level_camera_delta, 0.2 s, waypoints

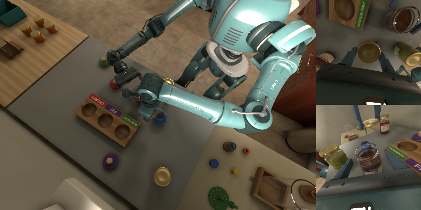R -72 618 331, 60 26 -75, -78 1 -62, 96. L -7 559 207, 0 100 1, 42 -1 91, 65. Base. Camera 1571, 4 92 39, 100 -4 0

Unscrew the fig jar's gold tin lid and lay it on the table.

R495487507500500500500 L519518464499518499489
